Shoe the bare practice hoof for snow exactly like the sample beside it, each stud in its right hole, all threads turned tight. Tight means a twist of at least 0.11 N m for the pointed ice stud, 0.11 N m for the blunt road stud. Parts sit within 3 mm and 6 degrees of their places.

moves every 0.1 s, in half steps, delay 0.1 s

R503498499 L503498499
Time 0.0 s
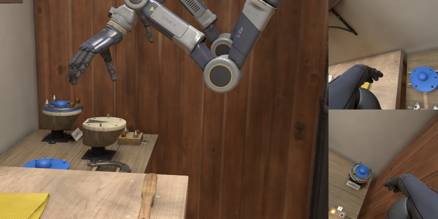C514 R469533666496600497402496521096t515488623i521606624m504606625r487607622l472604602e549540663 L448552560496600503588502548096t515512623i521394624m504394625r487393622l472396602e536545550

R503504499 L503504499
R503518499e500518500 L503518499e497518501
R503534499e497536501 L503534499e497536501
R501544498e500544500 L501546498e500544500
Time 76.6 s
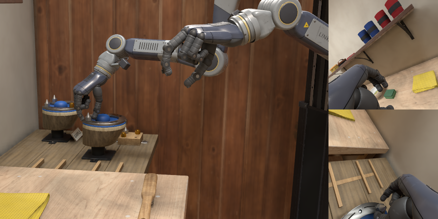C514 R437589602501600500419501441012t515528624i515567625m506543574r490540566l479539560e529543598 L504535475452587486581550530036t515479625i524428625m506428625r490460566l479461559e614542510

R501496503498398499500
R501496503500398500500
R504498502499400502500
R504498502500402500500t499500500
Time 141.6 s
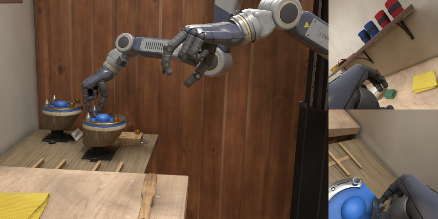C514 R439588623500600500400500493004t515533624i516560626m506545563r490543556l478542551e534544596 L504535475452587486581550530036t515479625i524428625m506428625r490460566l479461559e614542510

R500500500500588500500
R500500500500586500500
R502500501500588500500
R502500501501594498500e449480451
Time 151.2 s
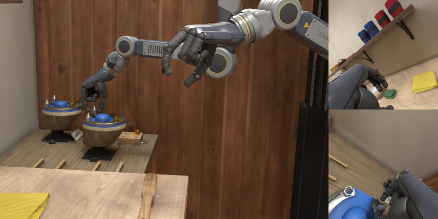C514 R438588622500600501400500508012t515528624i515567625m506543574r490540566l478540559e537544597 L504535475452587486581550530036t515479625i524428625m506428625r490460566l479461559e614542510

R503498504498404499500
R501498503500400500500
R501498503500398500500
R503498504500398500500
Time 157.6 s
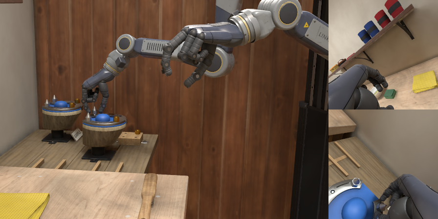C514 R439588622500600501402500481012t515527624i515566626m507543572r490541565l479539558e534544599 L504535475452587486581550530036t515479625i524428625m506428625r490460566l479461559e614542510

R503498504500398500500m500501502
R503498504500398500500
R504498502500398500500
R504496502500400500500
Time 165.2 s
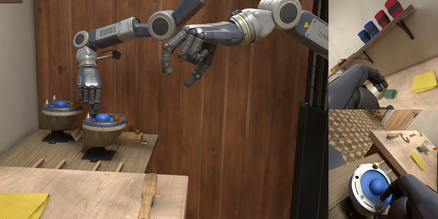C514 R439588623500600500525500403013t515527624i515567626m507543574r490540566l479539560e496519622 L504535475452587486581550530036t515479625i524428625m506428625r490460566l479461559e615542510

R501500498502482501500
R503500499500484500500t499504500i500494500
R503498499500496500500t500504500i501494500
R503498499500510500500t500504500i500499499
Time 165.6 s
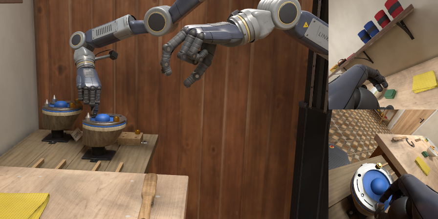C514 R438589623500600500534500406006t515531624i515561626m507543574r490540566l479539560e493515622 L504535475452587486581550530036t515479625i524428625m506428625r490460566l479461559e615542510

R503500499500524500500t500503499i501494498
R503500499499546502500t501510496i502487495m500500498r500500498l500500498
R503500499499572502500t502517494i503480493m500500497r500500497l501500497
R503498499500590500500t502519493i503480492m500500497
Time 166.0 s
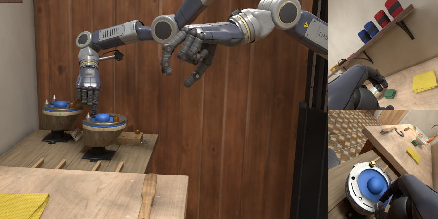C514 R438589623499600500508500400004t515532624i516559625m507543573r490540565l479539559e499522621 L504535475452587486581550530036t515479625i524428625m506428625r490460566l479461559e615542510

R503498499500598500500m500500497r500500497l501501497
R503498499500600500500t503519494m500500497r500500497
R504498497500600500500m500500497l500500498
R504498497499602502500m500500497r500500497l500500498
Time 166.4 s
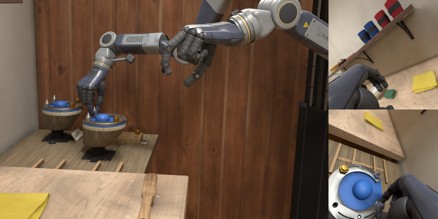C514 R438589623500600500438500422004t514532624i516558625m507544569r490540561l479540555e517537612 L504535475452587486581550530036t515479625i524428625m506428625r490460566l479461559e614542510

R504498497499602502500
R503498495500598500500t505519494m500500497r500501497l500501498
R501498494502592501500e552512464
R501498494502588501500m500500497r500501498l500501498e534506464
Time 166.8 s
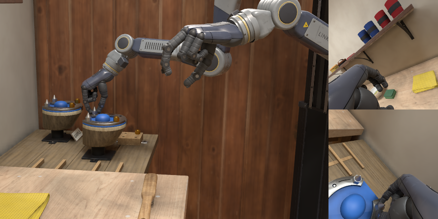C514 R438589623500600500401500487004t513533624i516559625m507544566r490541558l479540553e534544602 L504535475452587486581550530036t515479625i524428625m506428625r490460566l479461559e614542510

R501498494500588500500e517502464
R501498494500588500500e498498461
R499498493500590500500m500501499r500501499l500501499
R499498493500592500500
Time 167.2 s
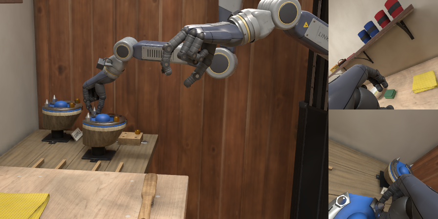C514 R439589623500600500415500552004t514533624i516559625m507544563r490541557l478541552e538544594 L504535475452587486581550530036t515479625i524428625m506428625r490460566l479461559e614542510

R499498493500594500500
R497498492501598498500t505519493r499501499e425470450
R497498492501600498500
R497498494501602498500
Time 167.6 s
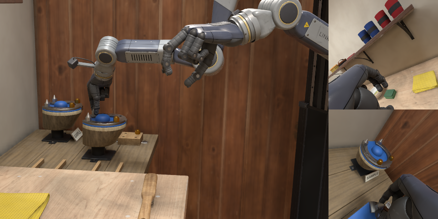C514 R439589623499600499472500596004t514533624i516559625m507545563r490542556l478542551e527541586 L504535475452586486581550530036t515479625i524428625m506428625r490460566l479461559e614542510

R497496494500602500500
R496496495500600500500
R496496495498596499500
R495496497498590499500
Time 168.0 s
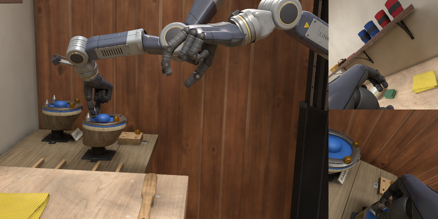C514 R439589623499600500547500588004t514533624i516559625m507545563r490543556l478542551e506529581 L504535475452587486581550530036t515479625i524428625m506428625r490460566l479461559e614542510

R495496497498574499500
R496496498500540500500
R496496498500512500500
hold
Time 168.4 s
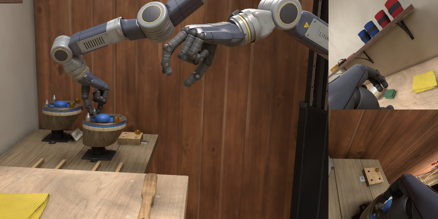C514 R439589623499600501580500560004t514533624i516559625m507545563r490543556l478542551e490515589 L504535475452587486581550530036t515479625i524428625m506428625r490460566l479461559e615542510

hold
hold
R496496498498492499500t503510497i502489496
R496494498498480499500t500501500i500499500
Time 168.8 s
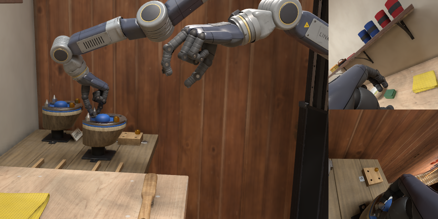C514 R439589623500600501580500559004t514533624i516559625m507545563r490543556l478542551e489515590 L504535475452587486581550530036t515479625i524428625m506428625r490460566l479461559e615542510

R496496498499450502500t500499500i500501500
R496496498499418502500t500497500i500502500
R499496497500400500500t500496500i500503500
R500496496501396498500t500496500e602570481
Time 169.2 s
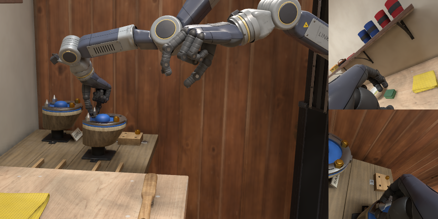C514 R438589623499600500547501588008t514531624i515563626m507545563r490543556l478542551e499524583 L504535475452587486581550530036t515479625i524428625m506428625r490460566l479461559e615542510

R499494497502396501500t500498500i500501499
R500496500502398501500
R501498498500398500500i500502500m500500502r500499502l500499501
R501498498500398500500m500499507r500498506l501497503
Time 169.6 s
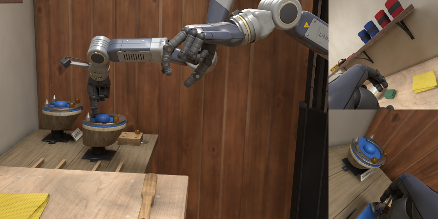C514 R438589623500600500470500596011t514528624i515565625m507545563r490542556l478542551e522539583 L504535475452587486581550530036t515479625i524428625m506428625r490460566l479461559e614542510

R503498499500400500500t501499500m499498508r500499505l500499504
R502498501500404500500m499499506l500500504
R500498500499408502500m499500505r500500502l501499504e528508541
R500498500499410502500m500500502r500500502l501499504e513504545
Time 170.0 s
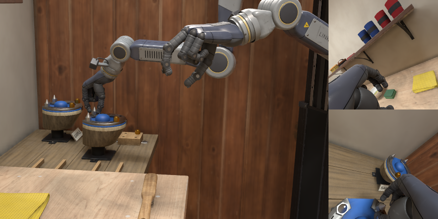C514 R438588622500600501413500549012t515528624i515567626m506543571r490541561l478540555e537544591 L504535475452587486581550530036t515479625i524428625m506428625r490460566l479461559e614542510

R504500502500410500500m500500502r500500502l501499503e493502539
R502500501500410500500m500501502r500500502e474498538
R502500501498406499500t500500501r500500502l500500501
R503500504498402499500r500500502
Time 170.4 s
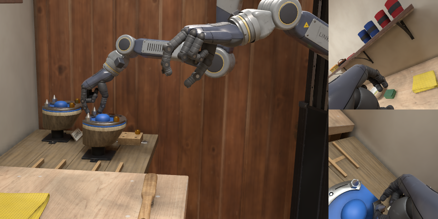C514 R438589622500600501401500483013t515527624i515567626m506543574r490541564l479539559e536544600 L504535475452587486581550530036t515479625i524428625m506428625r490460566l479461559e614542510

R501498503498400499500
R501498503500398500500r500499501
R502496501500398500500
R504496502500398500500
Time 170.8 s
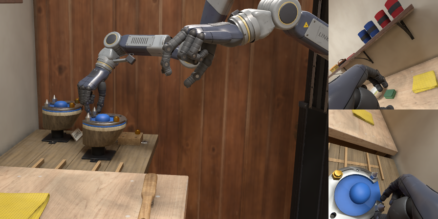C514 R438589622500600501441500419013t515527625i515567626m506544574r490540566l478539559e520539609 L504535475452587486581550530036t515479625i524428625m506428625r490460566l479461559e614542510

R503496504500400500500
R504498502500404500500
R504498502500416500500
R504496500500452500500
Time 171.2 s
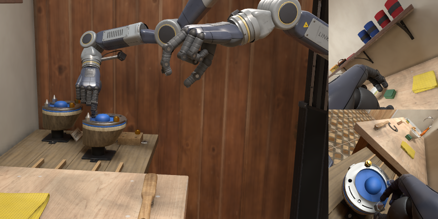C514 R438589623499600500512500401013t515527625i515567626m506544574r490540566l478539559e502525620 L504535475452587486581550530036t515479625i524428625m506428625r490460566l479461559e614542510

R505496498500484500500
hold
hold
hold
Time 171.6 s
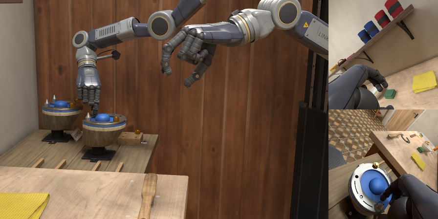C514 R438588623499600500526500403013t515527625i515567626m506544574r490540566l478539559e496519622 L504535475452587486581550530036t515479625i524428625m506428625r490460566l479461559e615542510

hold
R501500498
hold
hold
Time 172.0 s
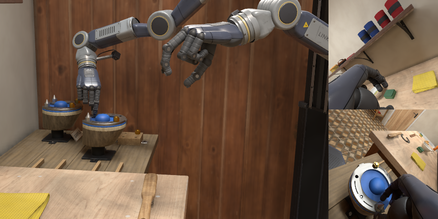C514 R438589623500600500526500403013t515527625i515567626m506544574r490540566l478539559e496519622 L504535475452587486581550530036t515479625i524428625m506428625r490460566l479461559e614542510

R504498497502502501500t500502500i500498500
R505498498500506500500t500506500i500494500
R506500501500510500500t500506500
R504498502500510500500t499506500i500494500
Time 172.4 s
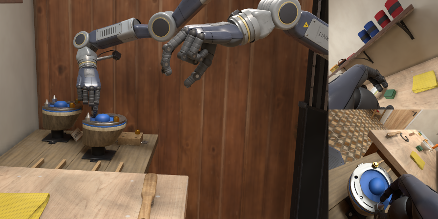C514 R438589623500600500523500403008t515530625i515563626m506544574r490540566l478539559e497520622 L504535475452587486581550530036t515479625i524428625m506428625r490460566l479461559e614542510

R503500499500510500500t500501500i501494500
R504500497500518500500t501505499i501495499
R504500497500532500500t502513496i502489496m500500498r500501498l501500499
R503500499500562500500t502521493i502483493m500500497r500500497l501500497
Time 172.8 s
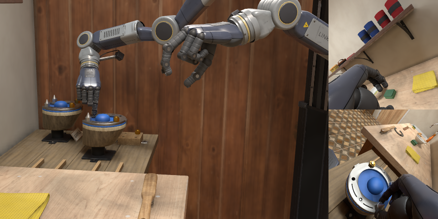C514 R439589623500600500510500401005t514532625i516560626m506544574r490540566l478539559e499523621 L504535475452587486581550530036t515479625i524428625m506428625r490460566l479461559e614542510

R503500499500592500500t503523492i503481492m500500497
R504498497499604502500t503522492m500500497r500500497l501500497
R502498496501608503500m500500497r500500497
R502498496500608500500m500500497l501501498
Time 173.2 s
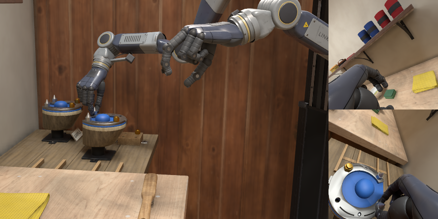C514 R439589623500600500444500417004t514533625i516559626m506544571r490540562l479539556e515536613 L504535475452587486581550530036t515479625i524428625m506428625r490460566l479461559e614542510

R502498496500606500500m500500497r500500497l500500498
R503498495499602502500
R503498495501596503500t506521492m500500497r500501497l500500498e561514460
R500498496500592500500e539506459
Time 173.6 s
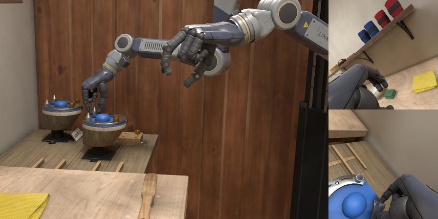C514 R439589623500600500402500482003t512534624i516560626m506544567r490540559l479539554e533544602 L504535475452587486581550530036t515479625i524428625m506428625r490460566l479461559e614542510

R500498496500588500500m500500497r500501498l500501498e521502464
R500498496502586501500e505498464
R500498496502590501500m500500497r500501499l500501499e484494456
R500498496500594500500
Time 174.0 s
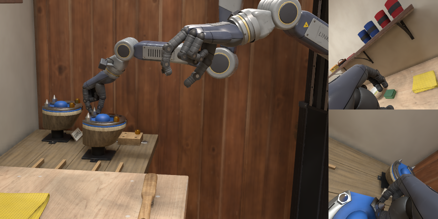C514 R439589623500600500412500548003t514534624i516560626m506545564r490541557l478540551e539544594 L504535475452587486581550530036t515479625i524428625m506428625r490460566l479461559e614542510

R499498493500598500500
R498498495501604498500r499502499l500501500
R498498495501608498500
R498496495501608498500
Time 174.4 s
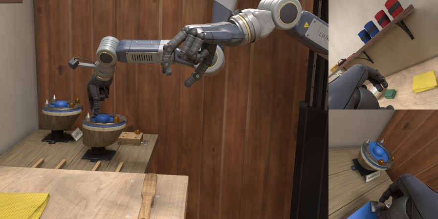C514 R439589623499600500470500596003t514534624i516560626m506545562r490543556l478541551e528541585 L504535475452587486581550530036t515479625i524428625m506428625r490460566l479461559e614542510

R497496496500608500500
R499498497500608500500
R499498497498600499500
R499498497498590499500t507520493m500501500
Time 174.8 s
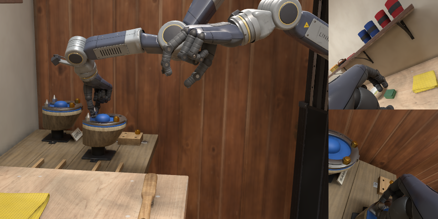C514 R439589623499600501550500587003t514534624i516560626m506545562r490543556l478542551e504528580 L504535474452587486581550530036t515479625i524428625m506428625r490460566l479461559e614542510

R499498497498570499500
R499496497498534499500
hold
hold
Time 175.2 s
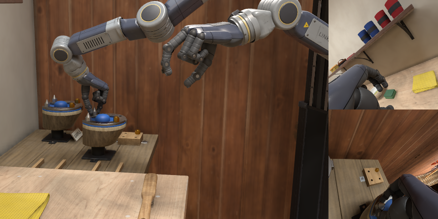C514 R439589623499600501580500560004t514534624i516560626m506545562r490543556l478542551e490515589 L504535475452587486581550530036t515479625i524428625m506428625r490460566l479461559e615542510

hold
R499496497498494499500t504515495i501486495
R498496499498482499500t501504499i500496499
R498496499498450499500t499499500i500501500
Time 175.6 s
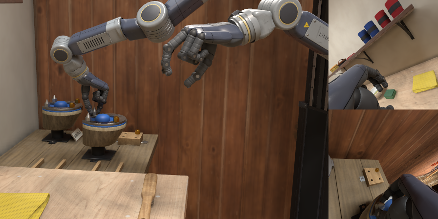C514 R439589623500600501578500562004t515534624i515560626m506545562r490543556l478542551e490515589 L504535475452587486581550530036t515479625i524428625m506428625r490460566l479461559e615542510

R499496497499418502500t499498500i501502500e579566442
R500496496499402502500t500497500i501503500
R502496496500398500500t500495500i501503500
R501496498502398501500i500503499m500499505r500499502l500500503
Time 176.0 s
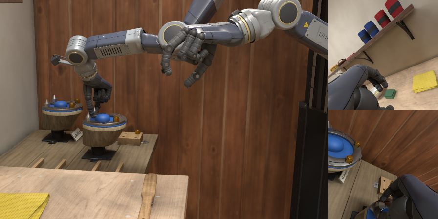C514 R439589622500600499528501596010t515531625i516565626m506545562r490543556l478542551e505528579 L504535475452587486581550530036t515479625i524428625m506428625r490460566l479461559e615542510

R500498500502398501500i499502499m500499506r500498506l501498505
R502498501500398500500i499500500m500500506r500499504l501497504
R502498501500398500500m500500504r500498506l501498504
R502498501500400500500r500499505l500500503
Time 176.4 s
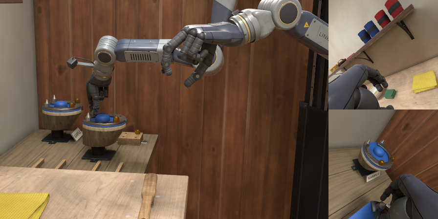C514 R438589622500600500452500588013t515528625i515567626m506545569r490541561l478539556e527540584 L504535475452587486581550530036t515479625i524428625m506428625r490460566l479461559e615542510

R502498501500404500500m500500502
R502500501500408500500m500500502l500500502e529512544
R502500501500410500500m500500502r500500501e513508545
R504500502500410500500m500500502e495502540
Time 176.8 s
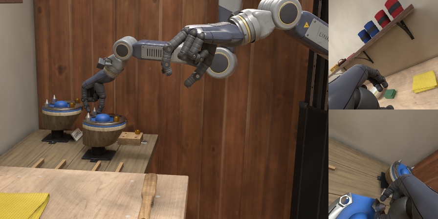C514 R438589622500600501406500534013t515528625i516566626m507544571r490540565l478539559e538544593 L504535475452587486581550530036t515479625i524428625m506428625r490460566l479461559e614542510

R504500502497410501500m500500502e475496539
R503500504498408499500
R503500504500402500500l501500500
R501498503498398499500m500499501
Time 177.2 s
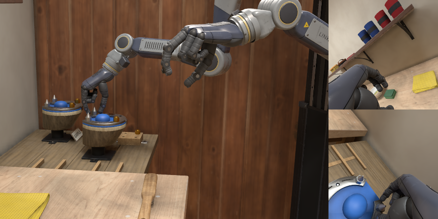C514 R439589622500600501406500465013t515528625i516566626m507544573r490540566l478539559e533544601 L504535475452587486581550530036t515479625i524428625m506428625r490460566l479461559e614542510

R501498503498398499500
R503496504500398500500
R504496502500400500500
R504498502500400500500
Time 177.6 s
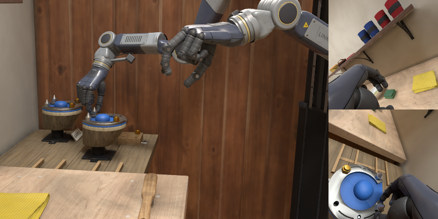C514 R438589622499600500458500409012t515527625i516566626m507543574r490540566l479539559e515536611 L504535475452587486581550530036t515479625i524428625m506428625r490460566l479461559e614542510

R504498502500404500500
R504496502500416500500
R504496500500452500500
hold
